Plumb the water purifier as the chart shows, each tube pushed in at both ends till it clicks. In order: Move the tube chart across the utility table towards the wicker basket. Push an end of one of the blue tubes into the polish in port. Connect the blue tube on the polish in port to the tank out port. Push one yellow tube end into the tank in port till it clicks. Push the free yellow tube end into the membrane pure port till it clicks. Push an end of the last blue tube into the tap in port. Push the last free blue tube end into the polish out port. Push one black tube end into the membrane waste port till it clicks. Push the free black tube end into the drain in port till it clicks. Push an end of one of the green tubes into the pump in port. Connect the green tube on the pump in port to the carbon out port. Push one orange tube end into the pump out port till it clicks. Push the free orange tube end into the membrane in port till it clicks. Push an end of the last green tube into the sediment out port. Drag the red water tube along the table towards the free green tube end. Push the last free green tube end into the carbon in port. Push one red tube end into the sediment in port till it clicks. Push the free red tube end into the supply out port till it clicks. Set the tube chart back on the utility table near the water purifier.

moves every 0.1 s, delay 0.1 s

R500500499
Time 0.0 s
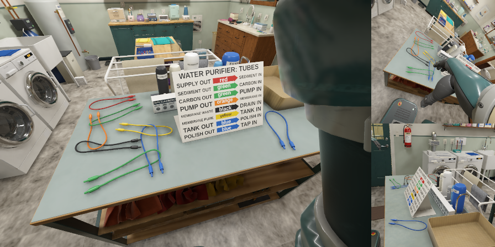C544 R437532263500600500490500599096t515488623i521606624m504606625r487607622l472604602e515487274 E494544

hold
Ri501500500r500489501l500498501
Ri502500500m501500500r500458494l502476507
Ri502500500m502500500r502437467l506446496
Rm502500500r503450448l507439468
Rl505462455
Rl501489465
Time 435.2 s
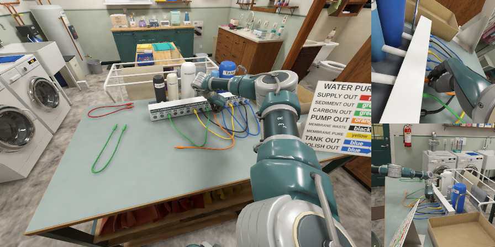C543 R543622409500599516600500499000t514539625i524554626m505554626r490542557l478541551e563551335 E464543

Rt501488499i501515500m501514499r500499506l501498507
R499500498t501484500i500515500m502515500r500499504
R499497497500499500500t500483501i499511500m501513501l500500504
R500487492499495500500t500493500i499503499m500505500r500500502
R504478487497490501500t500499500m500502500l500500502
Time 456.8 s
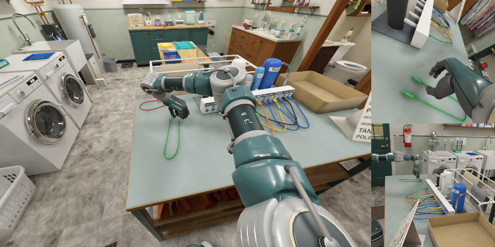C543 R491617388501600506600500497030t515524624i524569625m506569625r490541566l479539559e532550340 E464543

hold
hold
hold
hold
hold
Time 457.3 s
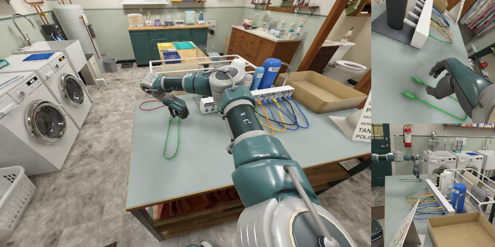C543 R491617388500600506600500496030t515524624i524569625m506569625r490541566l479539559e532550341 E464543

R500507506t500504500i500496500m500496500
R500514513
R500519515t500504500i500496500m500496500
R500518511t500503500i500496500m500497500
R500516505t500501500i500499500m500499500
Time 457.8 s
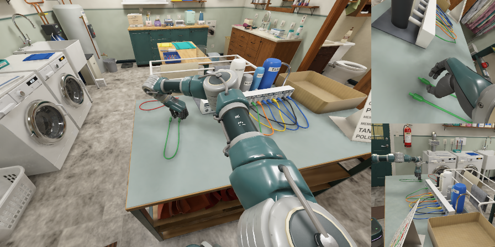C543 R491625394500600506600500496020t515529624i524564625m506564625r490541566l479539559e527555341 E464543

R500514501t501507498i499497499m500496499r500500498l500500499
R500512499t499500500i499500500m500500501r500499500l501500500
R500510498t500506498i500497499m500497499r500500499l500500499
Rt501512497i500494499m500495498r500500497l500500497
R499502498t502517495i499491498m499493498l501500497
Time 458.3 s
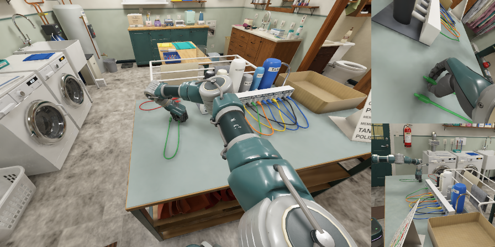C543 R491629395501600507600500496011t515535622i523561624m506561624r490540564l478539558e525558341 E464543

Rt501513496m499494498r500500497
Rt501512496i499491498m499492498r500500497l501501498
Rt501513496i499491497m500492497l500500498
Ri499490497r500500497l500500498
Rt501514495m500492497r500500497l500500498
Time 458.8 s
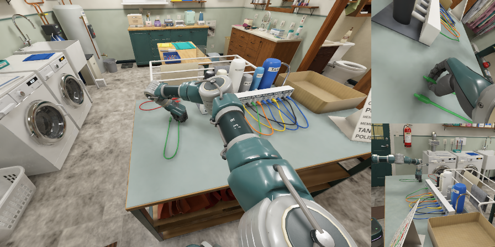C543 R491629395501600507600499496008t515536623i523560625m506560624r490540560l479540554e525558341 E464543

hold
hold
R499487499r499501499l500501499
R498472498
R498458498500494501500
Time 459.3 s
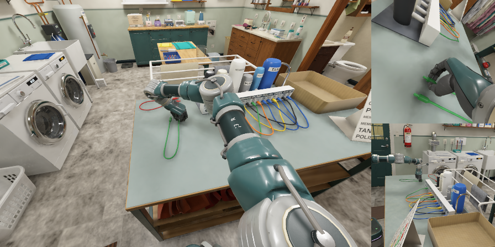C543 R490622395500600506600500497008t515536623i523559625m506560624r490541557l478541552e526555340 E464543

R499453498500487500500r500501499l500501499
R499451499500481500500
R498452499500477500500
R497452500500475500500r500502499
R497452500500474500500e518474494
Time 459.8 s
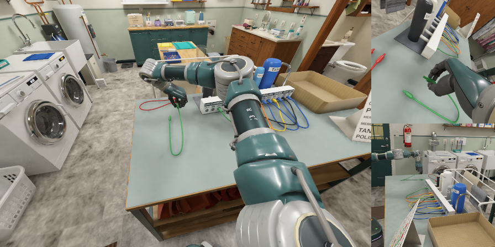C543 R489597395498600506594500535008t515536623i523559625m506560624r490543556l478542551e536541339 E464543

R497452500500472500500e519475493
R497452500500471500500
R496452500500471500500
R496453500500471500500
R496453501500472500500
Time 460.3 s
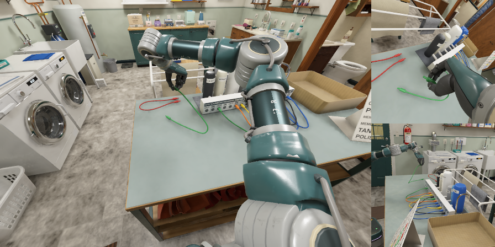C543 R487573396495600504564500577008t515536623i523559625m506560624r490543556l478542551e547530335 E464543

R497452501501473500500
R497451500501474500500
R496452500500476500500
R496452500500480500500
R496454500500485500500
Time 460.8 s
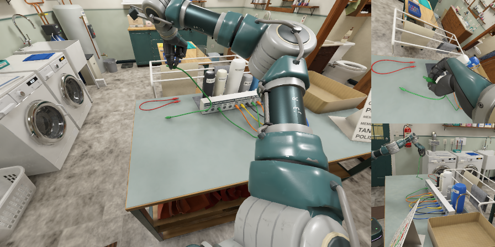C543 R485548397494600502527500596008t515536623i523559625m506560624r490543556l478542551e551524331 E464543

R497459500500491500500
R497467499
R498481499
R499492498
hold
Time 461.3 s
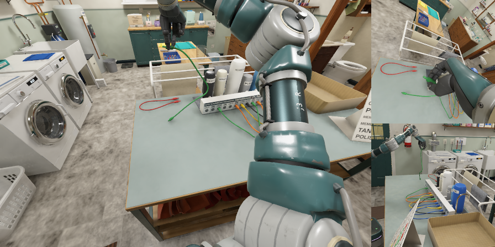C543 R485536398494600501522500598008t515536623i523559625m506560624r490543556l478542551e548519330 E464543

hold
hold
hold
hold
hold
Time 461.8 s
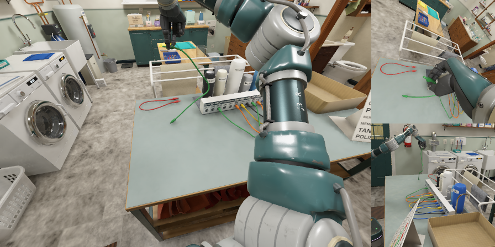C543 R485536398494600501522500597008t515536623i523559625m506560624r490543556l478542551e548519330 E464543

hold
hold
hold
hold
hold
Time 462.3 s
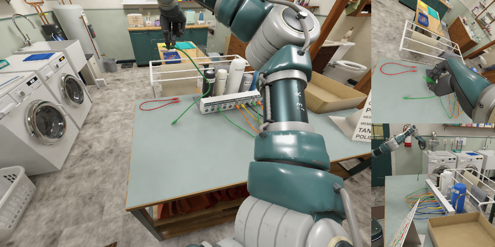C543 R485537398494600501522500597008t515536623i523559625m506560624r490543556l478542551e548519330 E464543

hold
hold
R502500496
R509504487e517502497
R519509477e531506495
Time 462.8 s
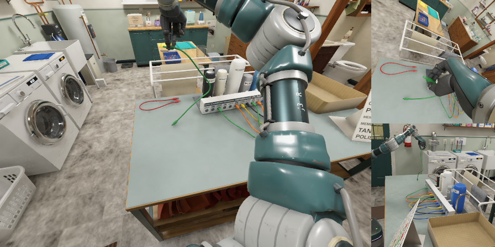C543 R487538395494600501522500597008t515536623i523559625m506560624r490543556l478542551e551519329 E464543

R527514468e541512493
R531517464
R533519464
R533521466
R535524469499503500500
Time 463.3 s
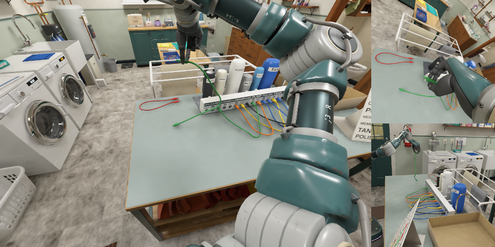C543 R504548378494600502523500597008t515536623i523559625m506560624r490543556l478542551e572528325 E464543

R536527472499507500500
R536529477499511500500
R536531481499514500500
R536534485499516500500
R537535489499517500500
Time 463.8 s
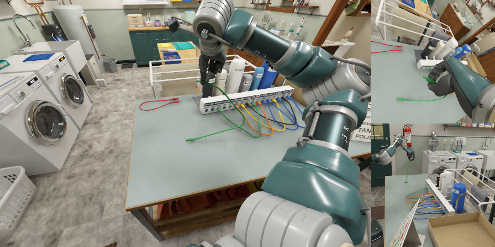C543 R521563369493600503542500591008t515536623i523559625m506560624r490543556l478542551e588543318 E464543

R537536493499518500500
R536537496499519500500
R535537499499519500500
R535537501499519500500
R536536505499520500500
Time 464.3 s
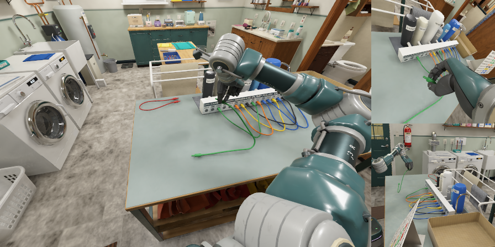C543 R542584369493600504572502569008t515536623i523559625m506560624r490543556l478542551e597556311 E464543

R536536509500520500500
R535535513500519500500
R535534515500518500500
R534532519500518500500
R533531522500517500500
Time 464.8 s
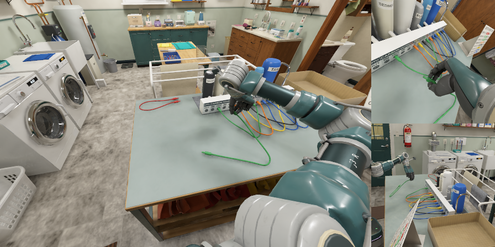C543 R559601376494600505590503544008t515536623i523559625m506560624r490543556l478542551e601561306 E464543

R532529525501515500500
R531528525501512500500
R527524522501508500500
R521518517
R512509509
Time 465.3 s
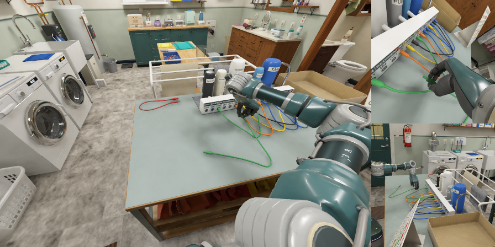C543 R574615389494600507596504527008t515536623i523559625m506560624r490543556l478542551e599560308 E464543

R504502502
Rt502515495
hold
hold
hold
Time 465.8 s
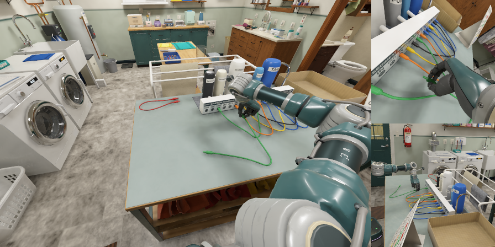C543 R575615390495600507596503527008t515536623i523559625m506559624r490543556l478542551e599560309 E464543

hold
hold
hold
R500498499
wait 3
R496504511499501500500
R493510525
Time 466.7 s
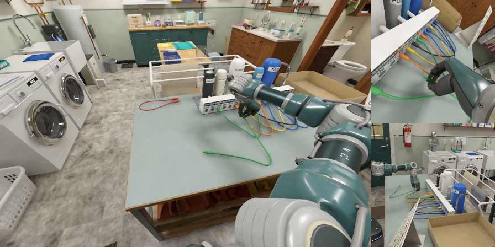C543 R575615390494600507596504527008t515536623i523559625m506559624r490543556l478542551e597559310 E464543

R491513533499501499500
R491512533
R492509528
R494505522
R497501512
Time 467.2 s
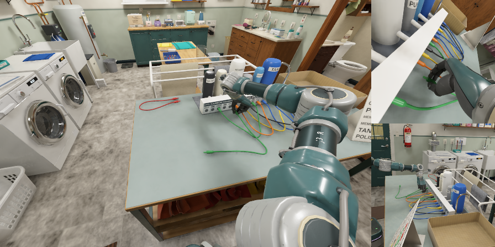C543 R571622406495600505597503526008t515536623i523559625m506559624r490543556l478542551e584555323 E464543

hold
hold
hold
hold
R498500503
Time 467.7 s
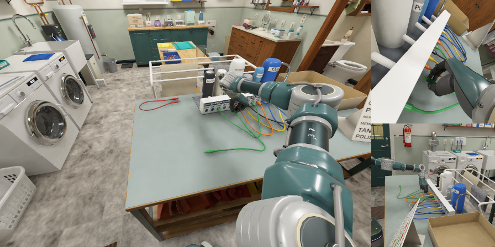C543 R570622408495600505597503526008t515536623i523559625m506559624r490543556l478542551e583555324 E464543

R497500508499499500500
R497500509
R498499507
R498499505e490496506
R499499504
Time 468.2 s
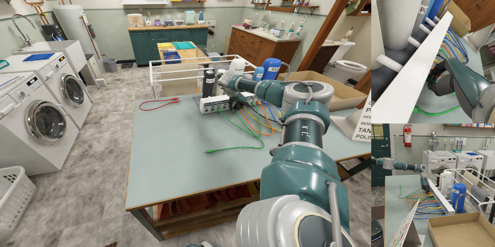C543 R569623412495600504596504527008t515536623i523559625m506559624r490543556l478542551e578554327 E464543

R499498502
hold
hold
R499499499t504524490i498487495m499488494
R499499499500501500500t504529487i497485494m499486493
